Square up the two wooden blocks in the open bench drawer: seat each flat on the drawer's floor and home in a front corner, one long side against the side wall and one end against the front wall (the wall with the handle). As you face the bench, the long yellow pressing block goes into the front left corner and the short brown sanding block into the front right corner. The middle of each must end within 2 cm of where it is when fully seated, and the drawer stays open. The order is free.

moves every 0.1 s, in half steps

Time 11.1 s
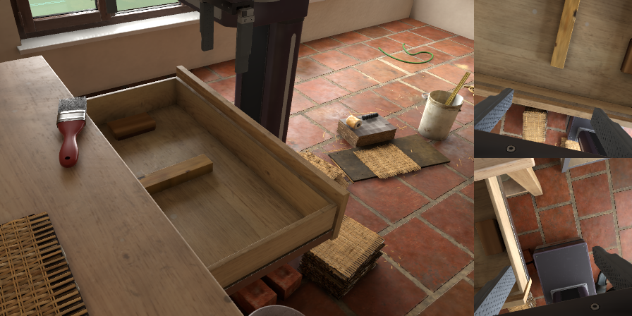C536 R418586523500600500443500582110e444490575 L496585447500600500443500582110e508486501

R500498502 L500498502500500500467
L491506509
L475520518
L454536528
L437548535
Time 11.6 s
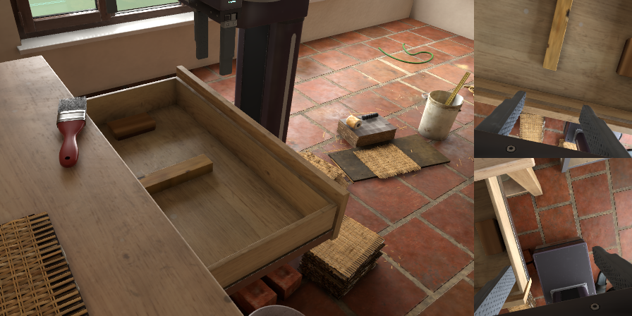C536 R418586523500600500443500582110e444490575 L490591450501600500443500582077e506486501

L429556542
L427558542
L427558544
L427556544
L427556544
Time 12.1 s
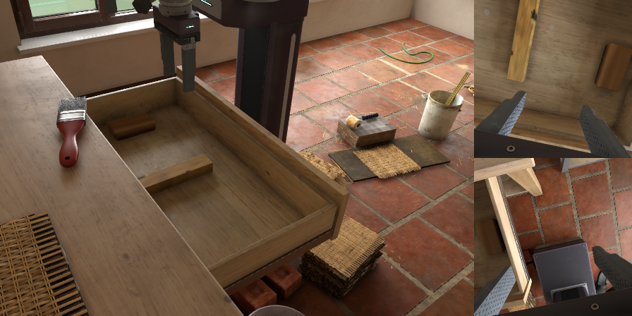C536 R418586523500600500443500582110e444490575 L470607461501600500443500582077e494491498

L427558542
L425558542
L425558542
L429560542
L433562539
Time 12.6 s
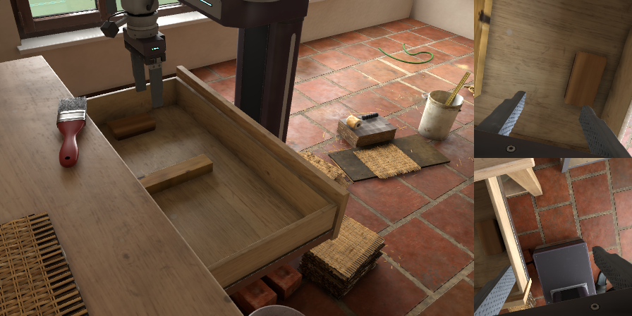C536 R418586523500600500443500582110e444490575 L452623472501600500443501582077e478501497

L437564535
L444566530
L456562526
L468552521
L479532512
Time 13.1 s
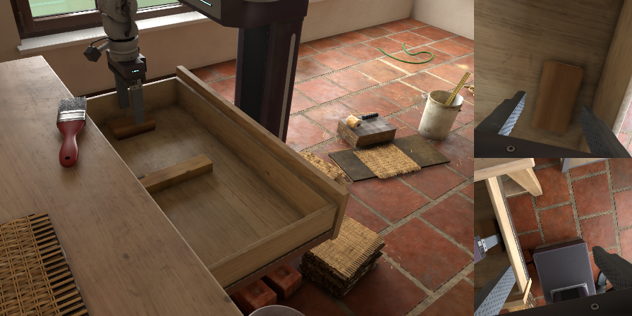C536 R418586523500600500443500582110e444490575 L440639478501600500443500582077e465515497

L490512505
L498500502
hold
hold
hold
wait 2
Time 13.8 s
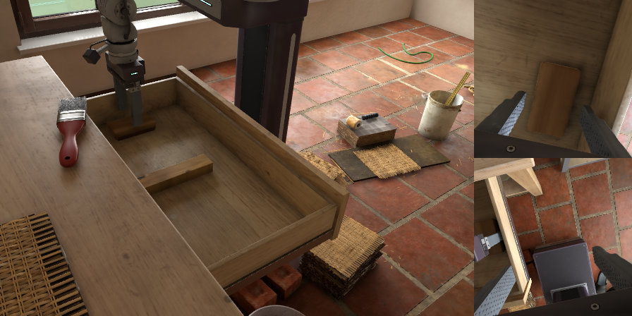C536 R418586523500600500443500582110e444490575 L439640478500600500443500582077e464516497

L502496502
hold
hold
L500502502
L500518502
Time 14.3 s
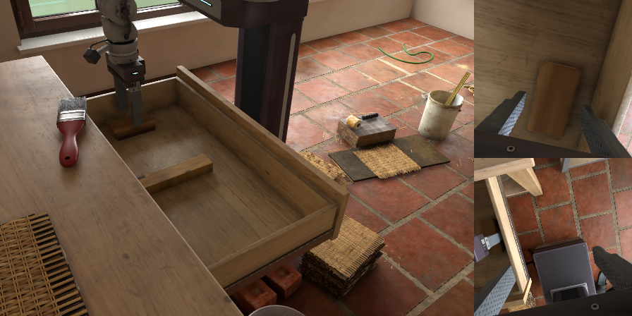C536 R418586523500600500443500582110e444490575 L439640478500600500443500582077e464516497

L498534502
L500540502
L500536500
L500522500
hold
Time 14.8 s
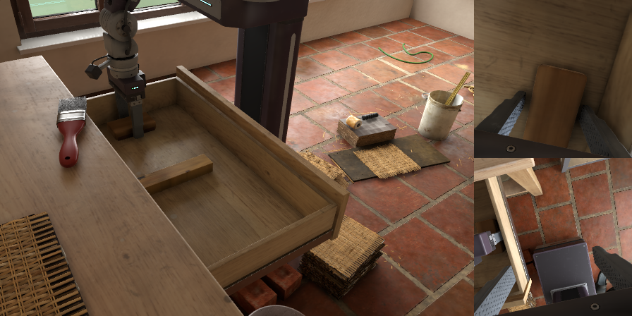C536 R418586523500600500443500582110e444490575 L439649478500600500443500582077e462523495

hold
L502496502498500500471
hold
L500498502
hold
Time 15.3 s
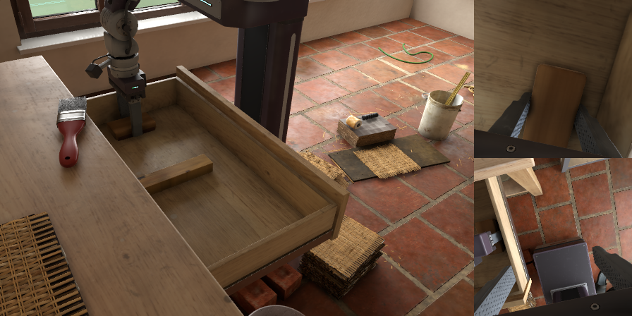C536 R418586523500600500443500582110e444490575 L439648478500600500443501582060e462523495

hold
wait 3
L504480504
L511462511
L532462526
L554478544
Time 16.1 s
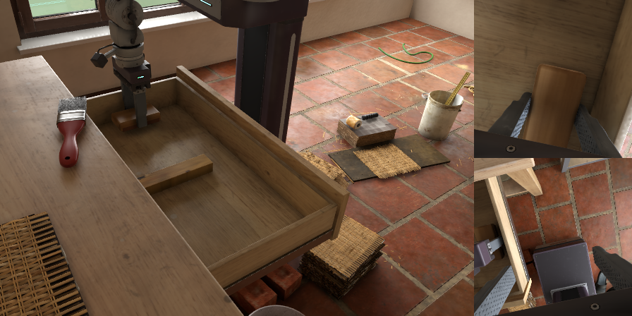C536 R418586523500600500443500582110e444490575 L443643482500600499443501582060e464517497

L569494557
L573506560502500500500
L560516551
L543524535
L524516520
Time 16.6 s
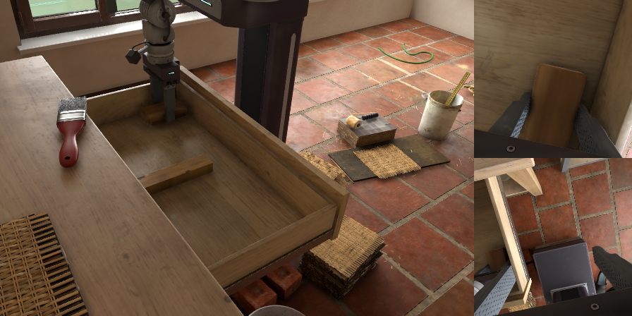C536 R418586523500600500443500582110e444490575 L458646494500600500443500582060e464514499

L509504507
hold
hold
L504504506
L509510509
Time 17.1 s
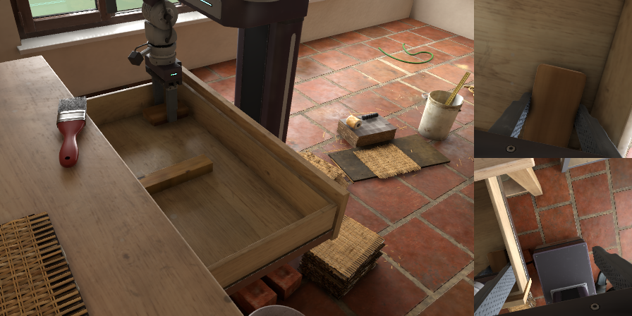C536 R418586523500600500443500582110e444490575 L459647495500600500443500582060e464515498

L511508511
L509504509
L506502506
L504500504500500500510
L504500504500500500509
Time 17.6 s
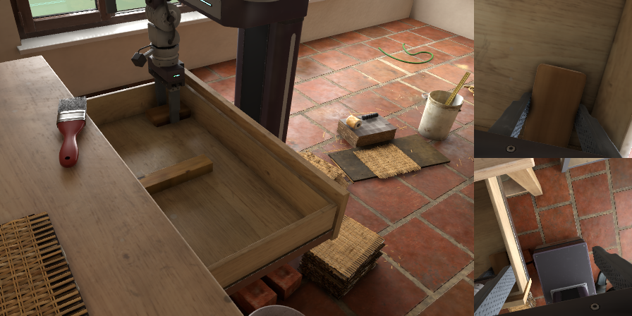C536 R418586523500600500443500582110e444490575 L460648496500600500443500582068e463516498

hold
hold
hold
hold
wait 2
L500476502
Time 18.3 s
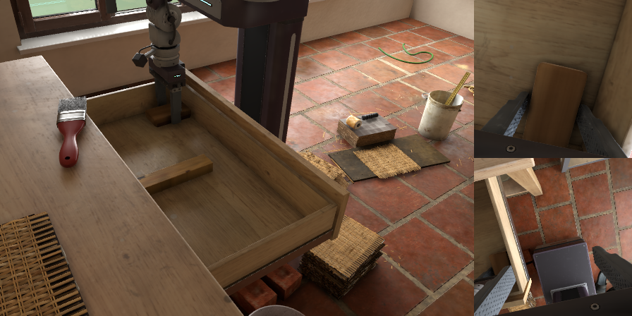C536 R418586523500600500443500582110e444490575 L460649496500600500443500582069e463517498

L502456500
L507450491
L516458479
L531476455
L543492436
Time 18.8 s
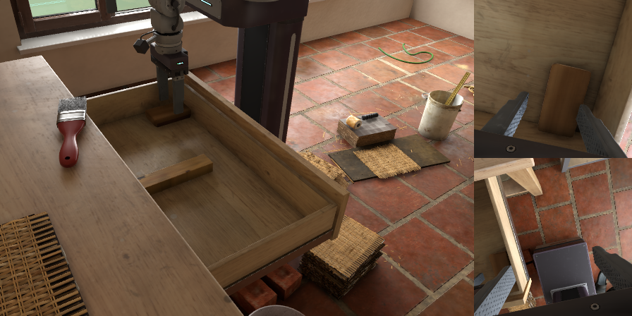C536 R418586523500600500443500582110e444490575 L464639491500600500443500582069e471508497

L547502432
L541510439
L527528460
L511544481
L496540504
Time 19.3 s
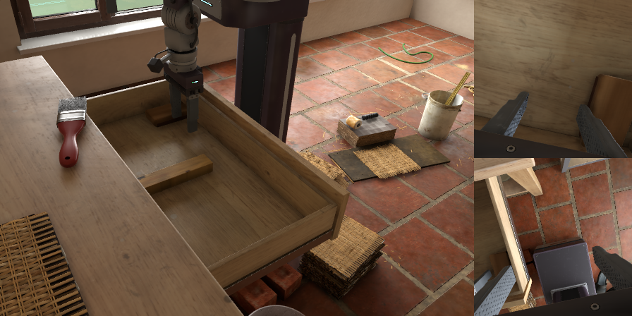C536 R418586523500600500443500582110e444490575 L473645479500600500443500582069e478513485

L486526521
L481510534
L481502538
L486500531
L492498521
